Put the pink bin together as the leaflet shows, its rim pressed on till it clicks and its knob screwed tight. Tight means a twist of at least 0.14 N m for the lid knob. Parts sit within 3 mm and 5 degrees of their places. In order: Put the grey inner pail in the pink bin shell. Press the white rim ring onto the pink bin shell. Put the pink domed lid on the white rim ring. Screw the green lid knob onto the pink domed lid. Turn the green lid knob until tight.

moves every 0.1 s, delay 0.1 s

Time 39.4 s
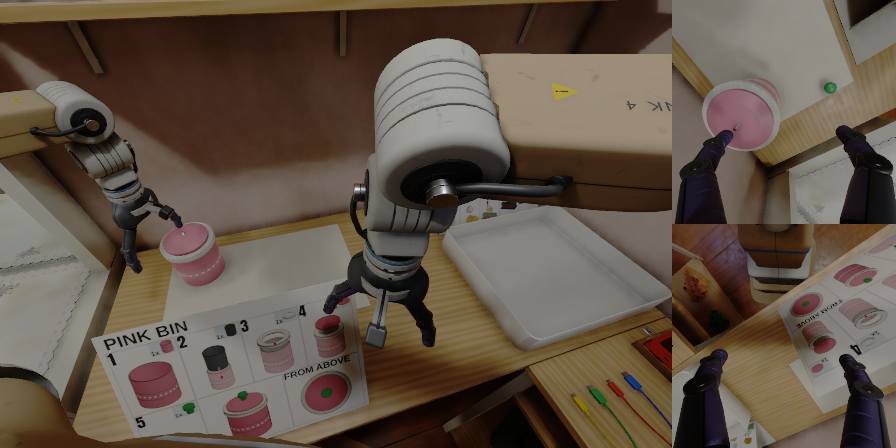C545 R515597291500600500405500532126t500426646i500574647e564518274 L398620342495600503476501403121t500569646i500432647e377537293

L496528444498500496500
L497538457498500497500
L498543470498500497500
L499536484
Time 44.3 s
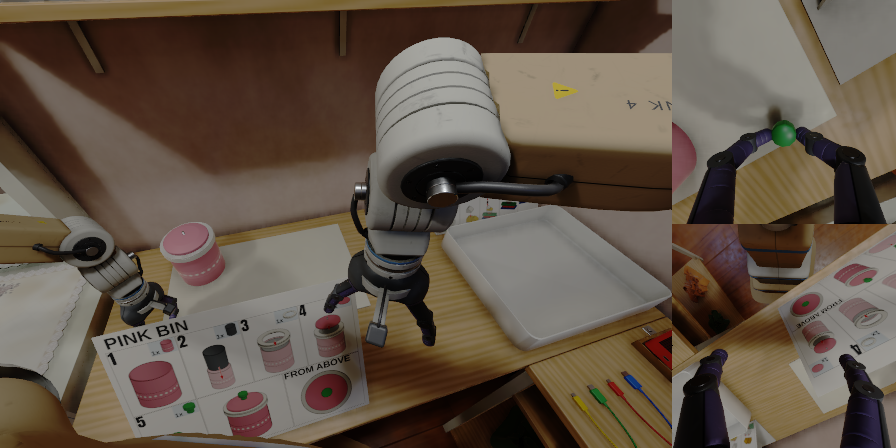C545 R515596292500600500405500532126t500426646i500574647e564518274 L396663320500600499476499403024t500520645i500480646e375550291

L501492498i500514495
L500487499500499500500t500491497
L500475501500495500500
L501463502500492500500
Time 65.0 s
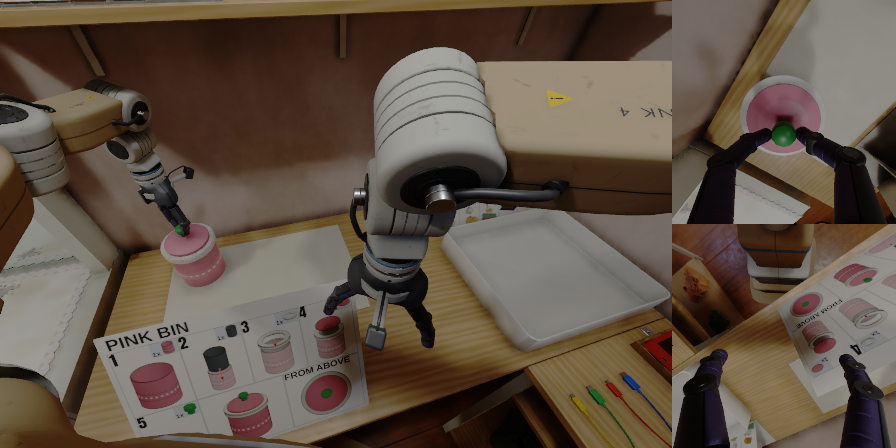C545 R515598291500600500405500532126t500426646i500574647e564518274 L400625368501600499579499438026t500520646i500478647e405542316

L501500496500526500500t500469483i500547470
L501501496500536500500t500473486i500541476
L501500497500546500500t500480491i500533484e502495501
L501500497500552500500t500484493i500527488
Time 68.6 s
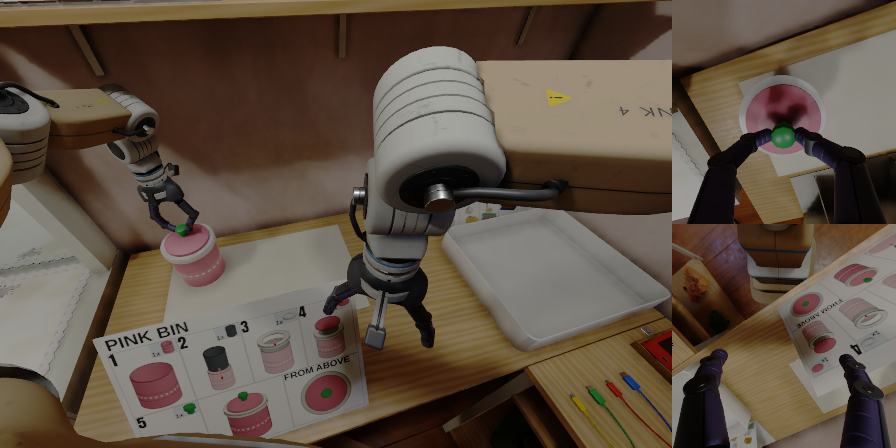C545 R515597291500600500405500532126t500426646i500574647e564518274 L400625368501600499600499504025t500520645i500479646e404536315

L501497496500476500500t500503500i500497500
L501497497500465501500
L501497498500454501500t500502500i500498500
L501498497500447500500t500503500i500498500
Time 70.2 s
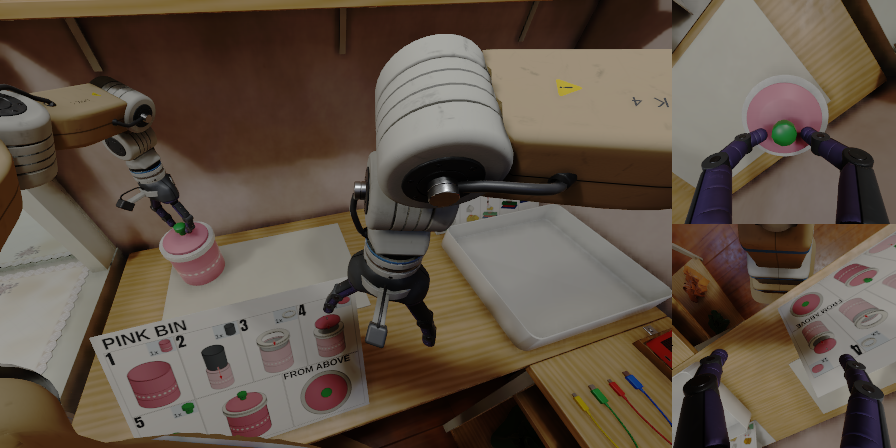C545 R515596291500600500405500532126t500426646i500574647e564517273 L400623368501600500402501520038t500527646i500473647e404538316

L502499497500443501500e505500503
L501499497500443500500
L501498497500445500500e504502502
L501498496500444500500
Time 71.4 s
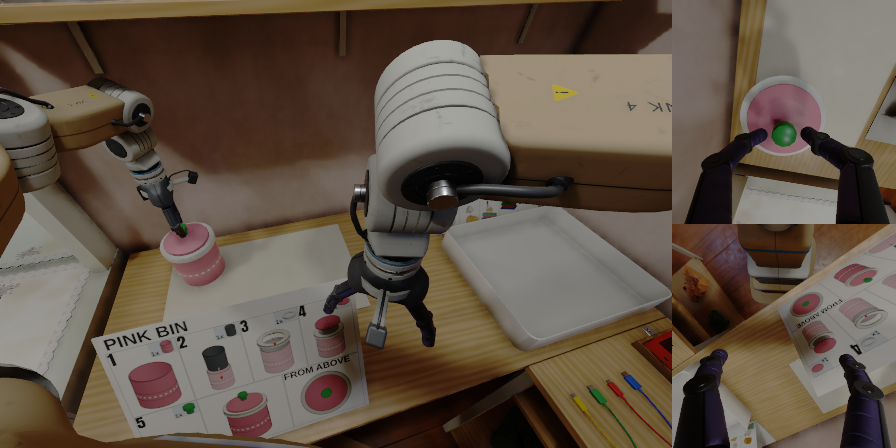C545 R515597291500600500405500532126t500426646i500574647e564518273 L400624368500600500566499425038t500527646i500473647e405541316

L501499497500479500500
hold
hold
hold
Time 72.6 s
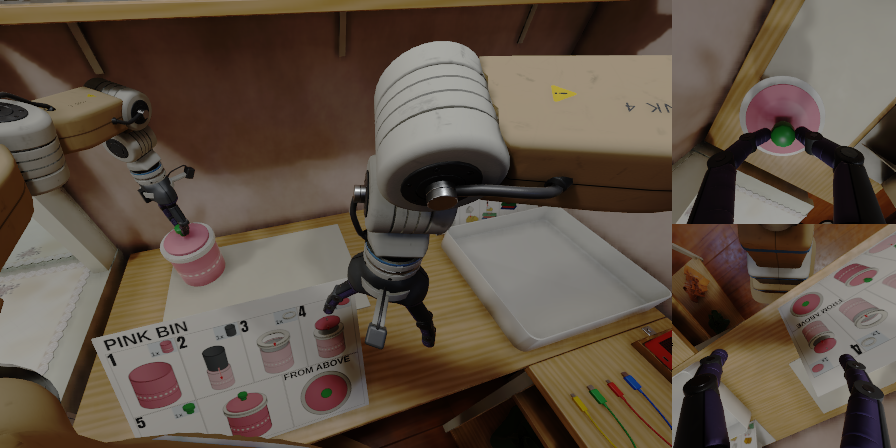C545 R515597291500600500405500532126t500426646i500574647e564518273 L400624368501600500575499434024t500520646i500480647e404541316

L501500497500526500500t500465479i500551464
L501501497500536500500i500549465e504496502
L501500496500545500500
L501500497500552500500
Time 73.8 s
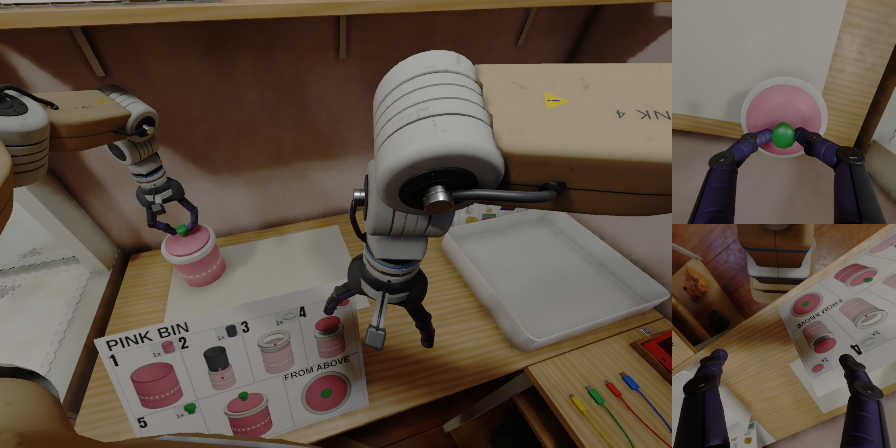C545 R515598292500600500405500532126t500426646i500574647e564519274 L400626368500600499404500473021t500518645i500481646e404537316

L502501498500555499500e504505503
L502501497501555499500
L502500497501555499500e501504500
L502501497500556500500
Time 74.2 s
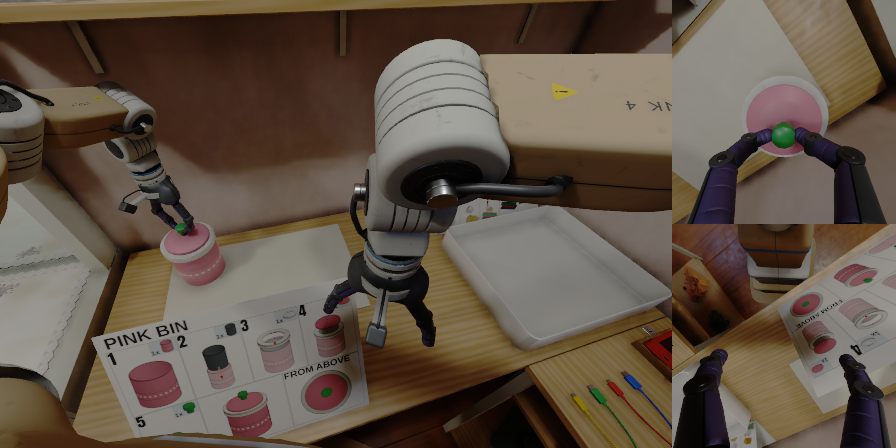C545 R515597292500600500405500532126t500426646i500574647e564518274 L400625368501600500415501552021t500519645i500481646e403537316

L502501497500555500500e505504502
L503501497500556500500
L502501497500555500500e505506502
L502501496500554499500
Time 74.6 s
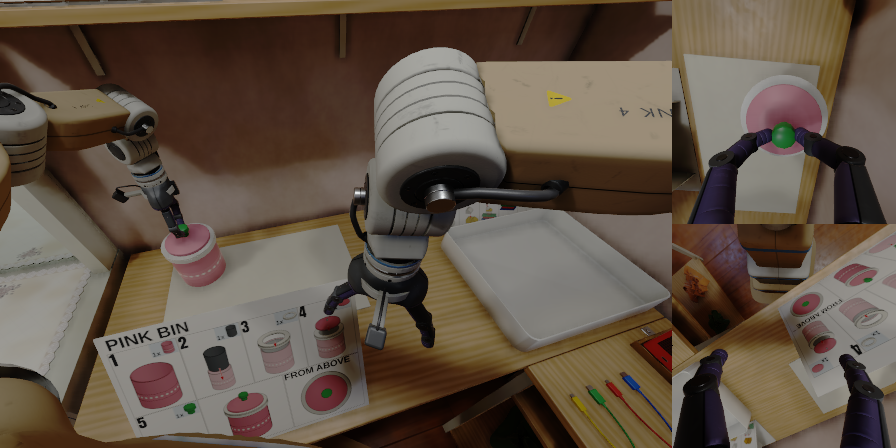C545 R515598292500600500405500532126t500426646i500574647e564518274 L400626368500600500480500598021t500519645i500481646e404537316

L502501496500555499500e503505501
L502501496500556500500e504505501
L502502496500556500500e504504502
L502501496500555500500e504504502
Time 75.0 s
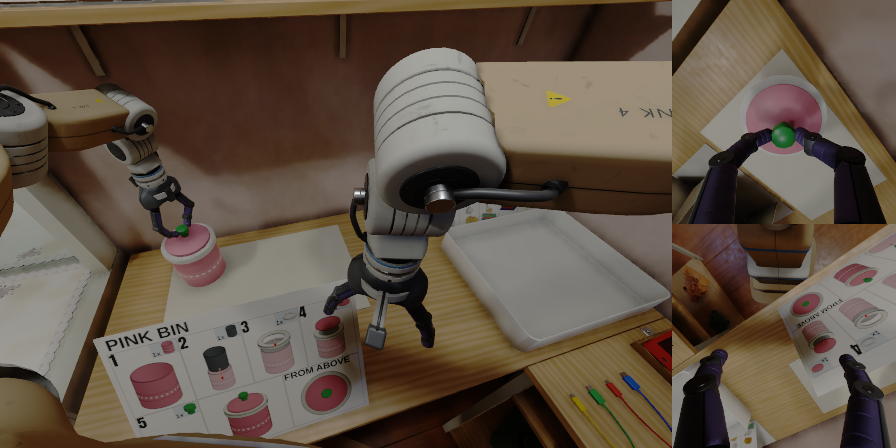C545 R515598291500600500405500532126t500426646i500574647e564518274 L400626368500600500558500582021t500519645i500481646e404537316

L501501496500556500500e504503502
L501502496500555500500e504503501
L501501496500547500500
L501501496500536500500
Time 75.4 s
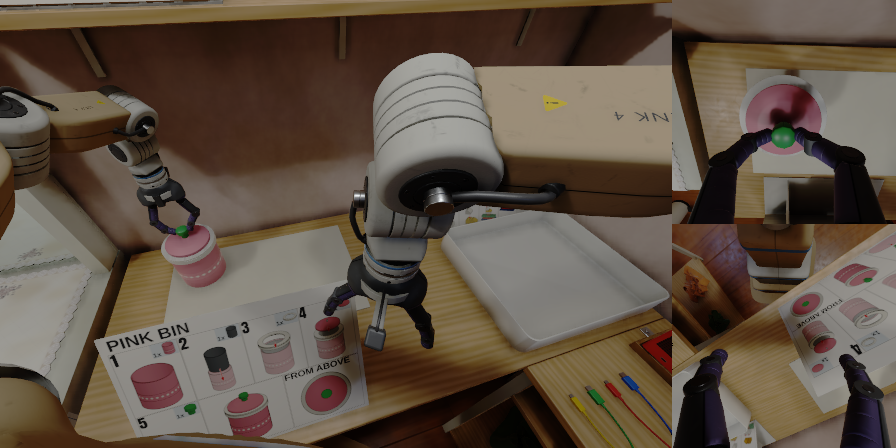C545 R515598291500600500405500532126t500426646i500574647e564519274 L400626368500600500598500518021t500518645i500481646e403537316

L501501496499521500500
hold
hold
hold
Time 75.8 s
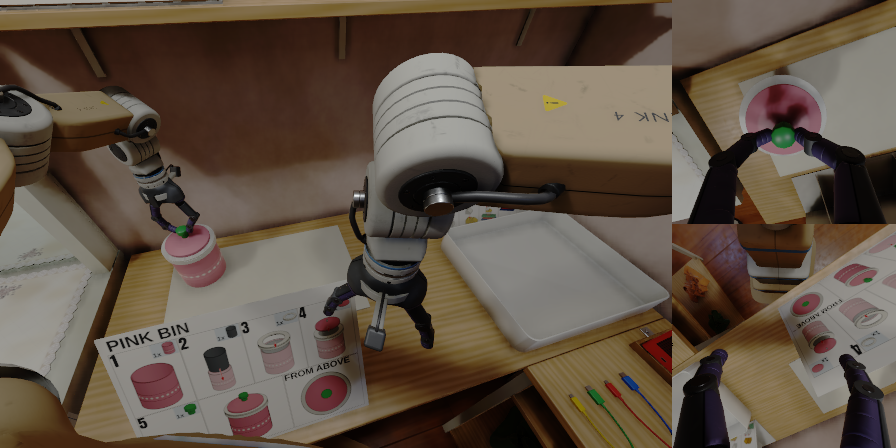C545 R515598291500600500405500532126t500426646i500574647e564519274 L400626368500600499600500499021t500518645i500481646e404537316

L501500496500498500500t500482492i500529487
L501499496500496500500t500499500i500501500
L501498496500493500500t500502500i500498500
L501497496500487500500t500504500i500497500
L501497496500475500500t500506500i500495500
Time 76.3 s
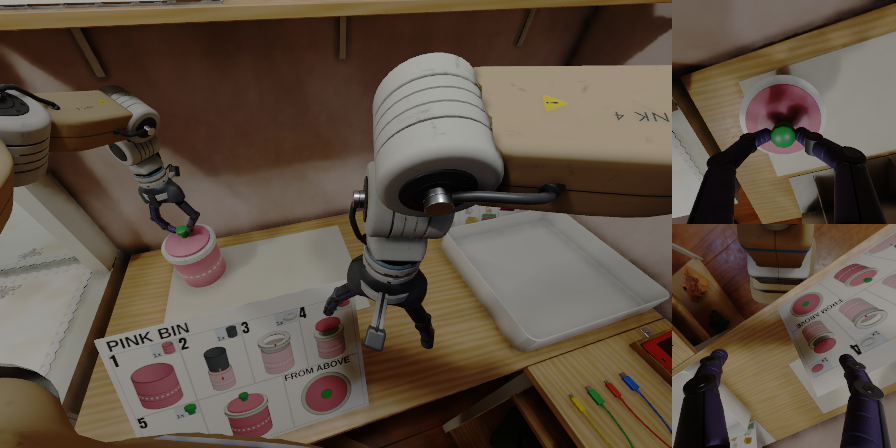C545 R515598291500600500405500532126t500426646i500574647e564519274 L401626368500600499600500507027t500521645i500478646e404537316

L501497497500464500500t500507501i500495500
L501498498500453500500t500504501
L501498498500446500500i500499500
L501498497500444501500
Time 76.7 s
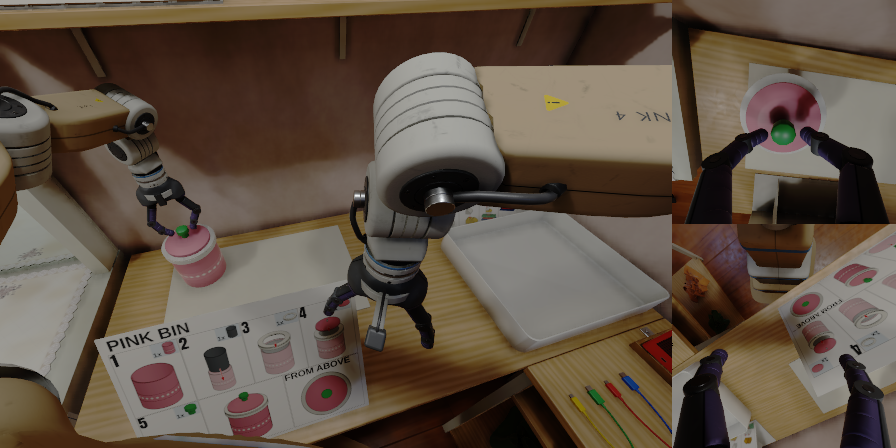C545 R515598291500600500405500532126t500426646i500574647e564519274 L401626368501600500579500562038t500527646i500473647e404539316

L501498496500443501500
L501498497500442500500e504503501
L501498497500441500500
L501498497499442500500e507501504
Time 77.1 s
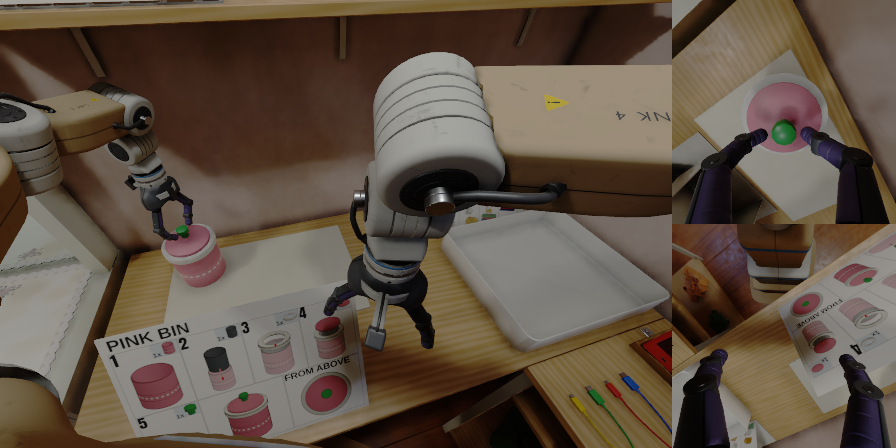C545 R515598291500600500405500532126t500426646i500574647e564518274 L400625368501600500505500600038t500527646i500473647e404540316

L501499496499443500500
L502498497500443501500e504502502
L501498496500442501500
L501498497500442500500e503500502
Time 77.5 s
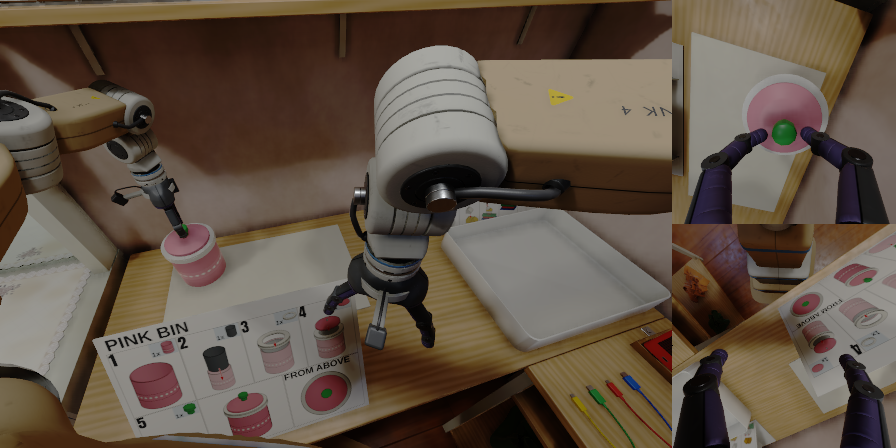C545 R515597291500600500405500532126t500426646i500574647e564518274 L401625368500600500427500568038t500527646i500473647e404540316

L501499497500443500500
L501498497500441500500e504501501
L501498496499441500500e505501503
L501498497500442500500e504502502
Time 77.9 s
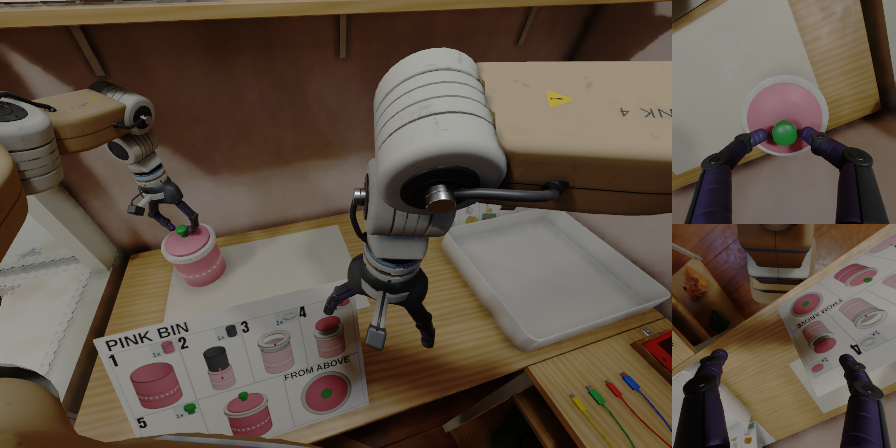C545 R515598291500600500405500532126t500426646i500574647e564519274 L400626368501600500401501489038t500527646i500473647e404540316

L501498497500442501500e504502502
L501498496500442501500
L501498496500445500500e504503502
L501498497500452500500e505501502
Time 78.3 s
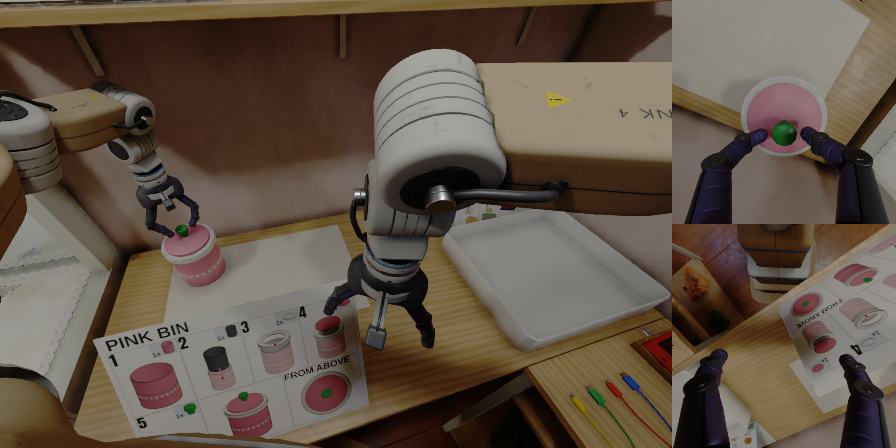C545 R515598291500600500405500532126t500426646i500574647e564518274 L400625368500600500443500418038t500527646i500473647e404541316

L501498497500463500500
L502498497500480500500
Le504498502
L501499497500499500500
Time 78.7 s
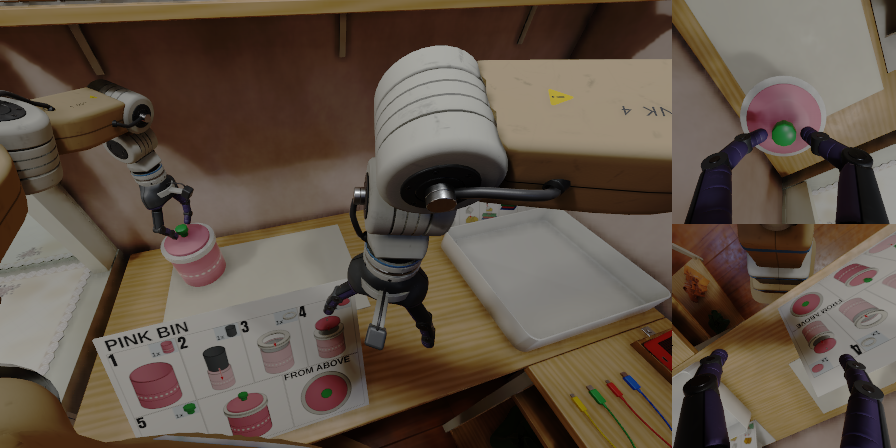C545 R515597291500600500405500532126t500426646i500574647e564518274 L401625368500600500485500401038t500527646i500473647e404540316

hold
hold
L501498497500501500500t500495500i500505500
L501498497500502500500
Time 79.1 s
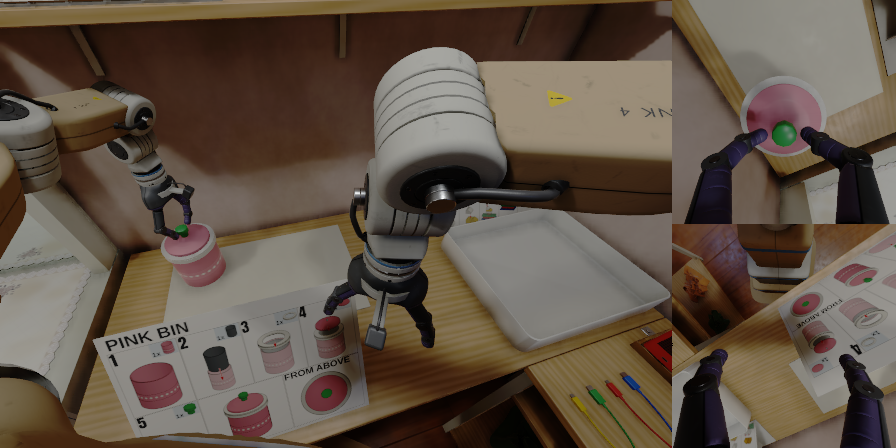C545 R515598291500600500405500532126t500426646i500574647e564518274 L400625368500600499485499401037t500527646i500473646e405540316

L501498497500502500500t500495500i500505500
L501498497500503500500t500495500i500505500
L501498497501504500500t500495500i500505500
L501498497501506500500t500499500i500501500
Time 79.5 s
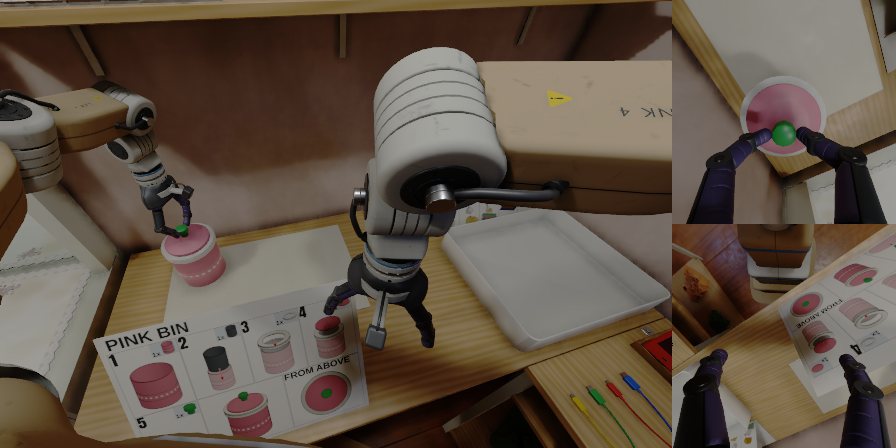C545 R515598291500600500405500532126t500426646i500574647e564518274 L400625368500600499481499402026t500521646i500479647e404540316

L501499497500511500500t500486494i500521491
L501500497500517500500t500473486i500539477
L502501497500527500500t500465479i500549465
L501501497500536500500i500548467
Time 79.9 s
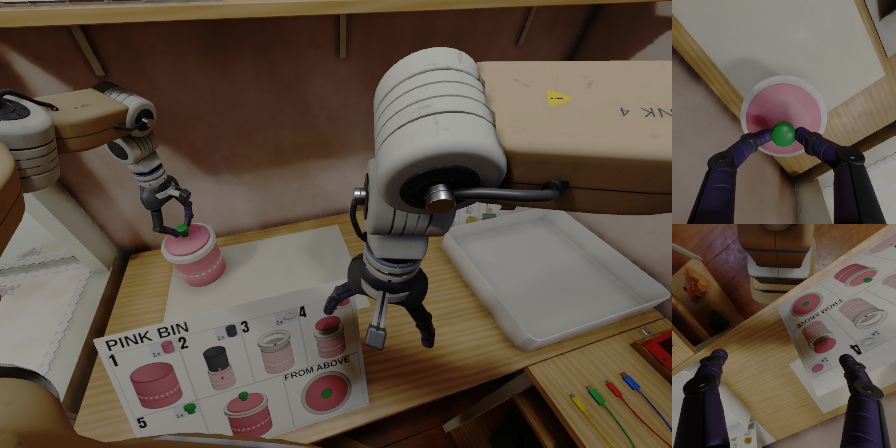C545 R515598291500600500405500532126t500426646i500574647e564518274 L400626368501600500461500408022t500519645i500480646e404539316

L501500497500545500500i500548467
L501500497500551500500t500467481
L502500497500554500500
L502501497500554499500e503502502
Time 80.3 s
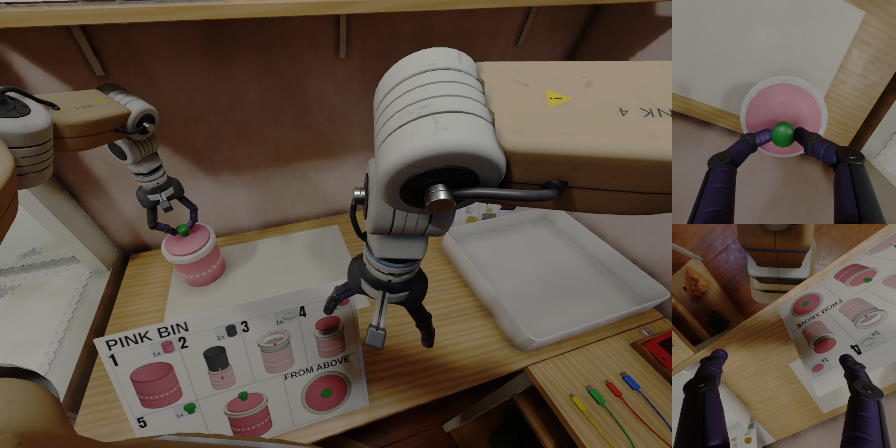C545 R515598292500600500405500532126t500426646i500574647e564518274 L400626368500600499412500453021t500518645i500481645e404537316

L502501497500555499500
L502501497500555500500e504505503
L502502497500554500500
L502503496500555499500e502505503
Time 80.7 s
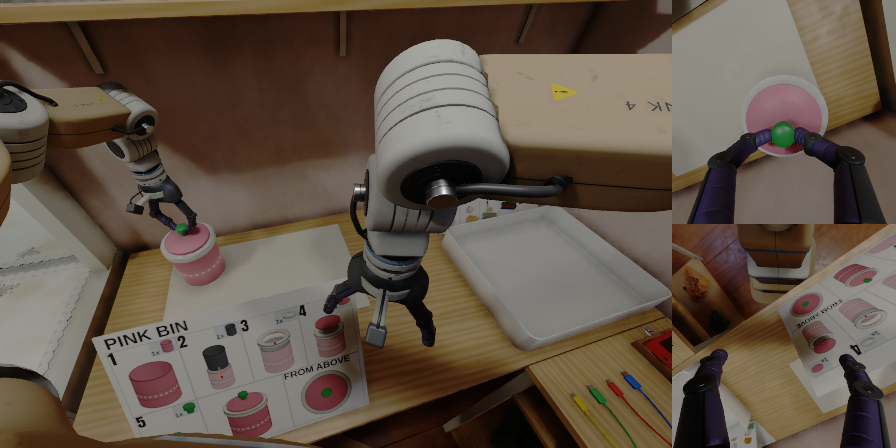C545 R515597292500600500405500532126t500426646i500574647e564518274 L400625368500600499405500532021t500518645i500481645e404536316

L502503496500555499500e503506502
L501503496500555500500e503507502
L502504496500555500500e503506502
L502504496500554500500e503506501
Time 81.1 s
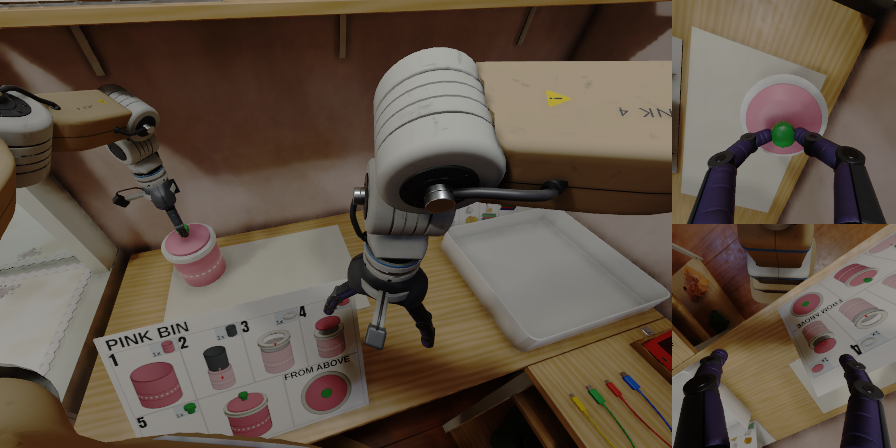C545 R515598292500600500405500532126t500426646i500574647e564518274 L400626368500600500458500591021t500518645i500481645e404538316

L502504495500549500500e502505500
L501504495500543500500e502505500
L501504496499535499500e505505503
L501504496499529500500e505505503
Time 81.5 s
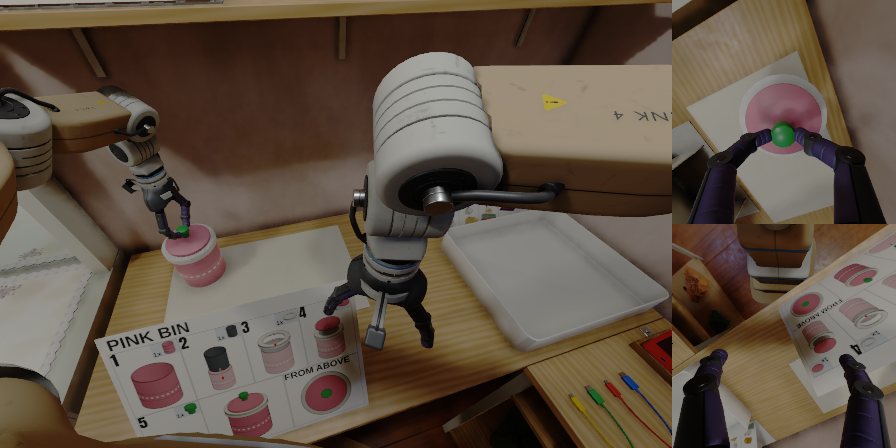C545 R515599292500600500405500532126t500426646i500574647e564519274 L400627368500600500525500597021t500518645i500481645e404539316

L501503496500527500500e502505501
L501504496500527500500e501504501
L501504496500528500500e502505501
L501504496500527500500e502503501
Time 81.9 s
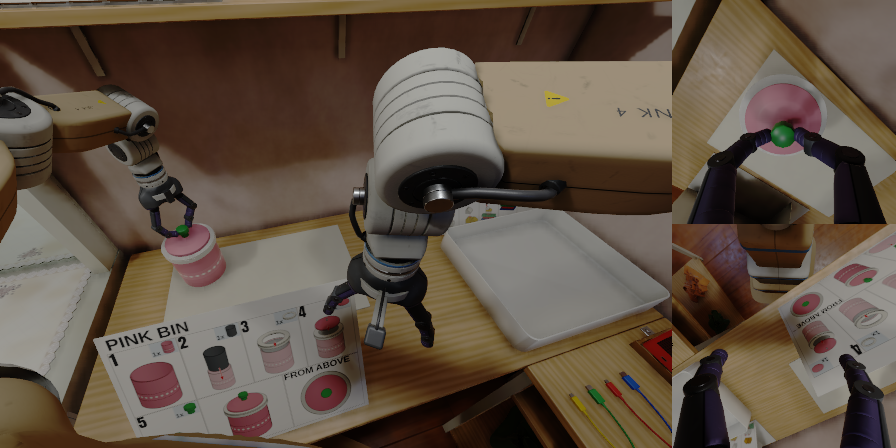C545 R515598292500600500405500532126t500426646i500574647e563518274 L400626368500600500561500579021t500518644i500480645e404538316

L501504496499520500500e504503503
L501498498500492500500
hold
hold
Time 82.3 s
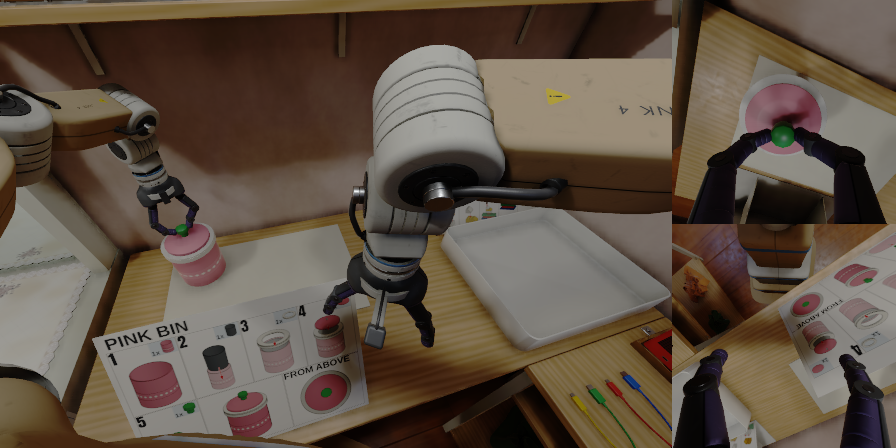C545 R515597292500600500405500532126t500426646i500574647e563518274 L400625368500600500568500573021t500518645i500480645e404537316

hold
hold
Lt500480491i500530486
L501498497t500498499i500504499
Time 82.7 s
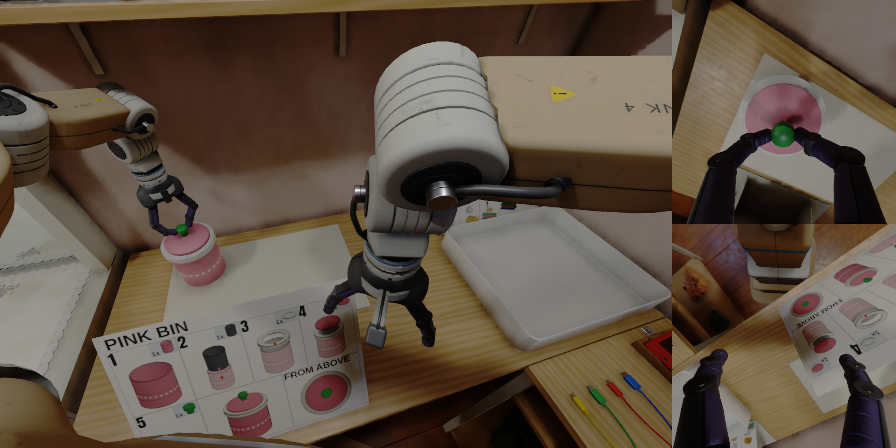C545 R515597291500600500405500532126t500426646i500574647e564518274 L400625368500600500567500574022t500518645i500480646e404537316

L501497497t500502500i500499500
L501495497t500503500i500497500
L501489498t500509500i500492500
L501484496t500519500i500482500
L504484488t500515501i500485501
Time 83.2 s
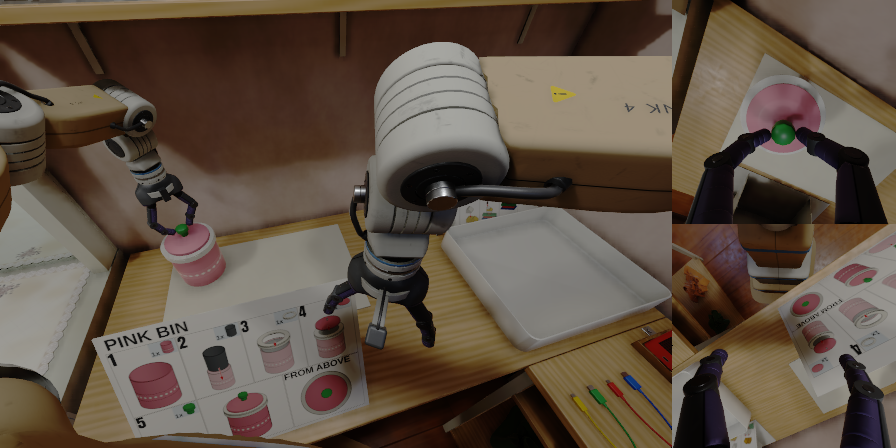C545 R515597291500600500405500532126t500426646i500574647e564518273 L401622368500600500567500574036t500526645i500474646e403535315

L507488478i500491501
L510492465
L513494455
L515493451
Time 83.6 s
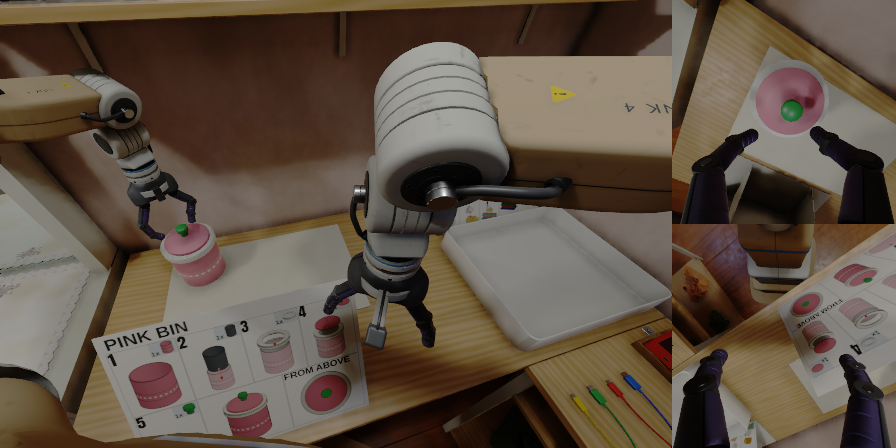C545 R515597291500600500405500532126t500426646i500574647e564518273 L404618357500600501567499574060t500538646i500462647e389532305

L515492451
L511490461499500500500e483498483
L507490474e493493491
L505493486e498495497
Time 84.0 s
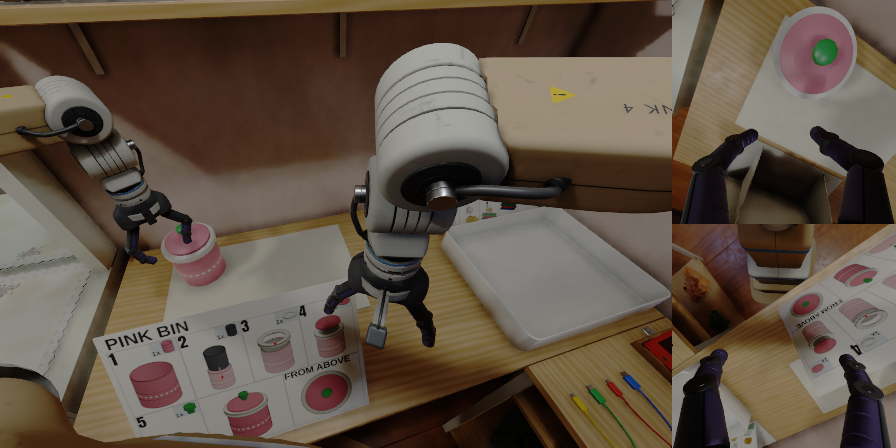C545 R515598292500600500405500532126t500426646i500574647e564518274 L409616340500600502567499574060t500538646i500462647e380532297

hold
hold
hold
hold
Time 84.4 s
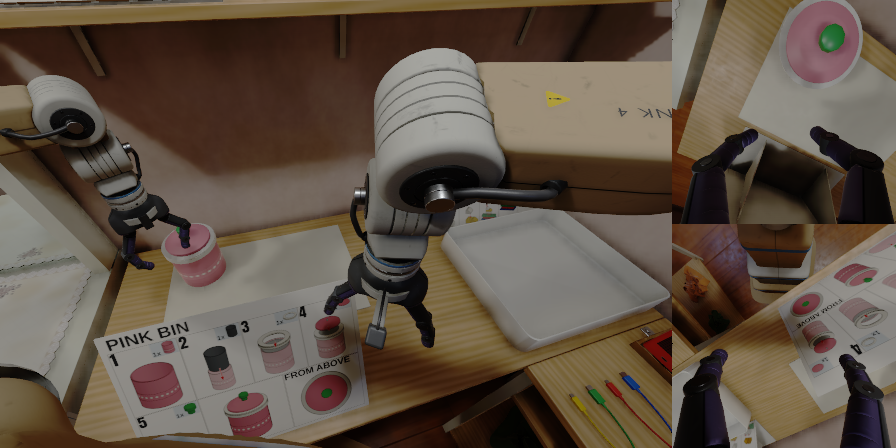C545 R515598292500600500405500532126t500426646i500574647e564518274 L409615338500600501567500574060t500538646i500462647e380532297

hold
hold
L501498499
hold
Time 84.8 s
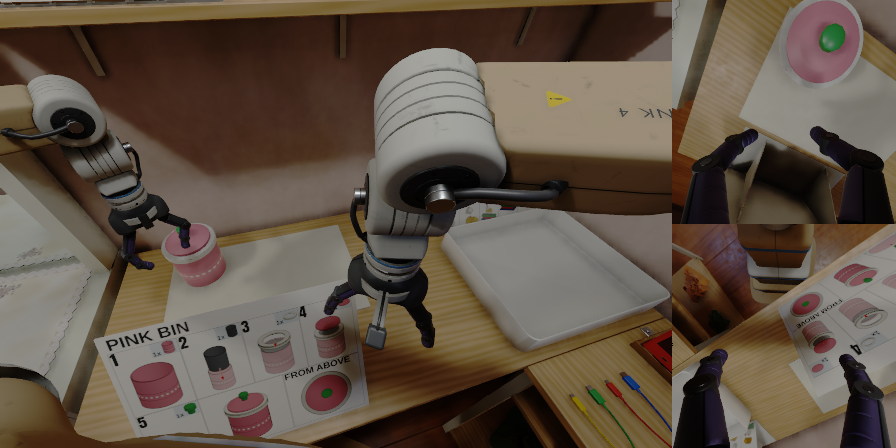C545 R515598292500600500405500532126t500426646i500574647e564518274 L409615338500600500567500574060t500538646i500462647e380532297

L501498499
hold
hold
hold
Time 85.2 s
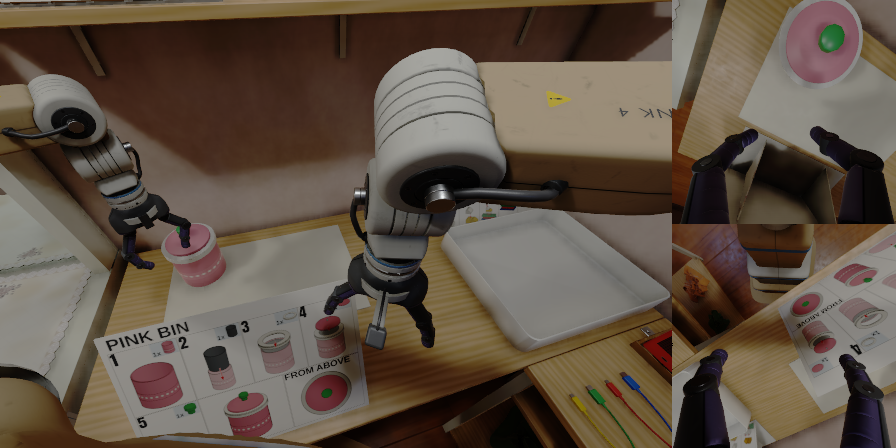C545 R515598292500600500405500532126t500426646i500574647e564518274 L410615338500600500567500574060t500538646i500462647e380532297

done
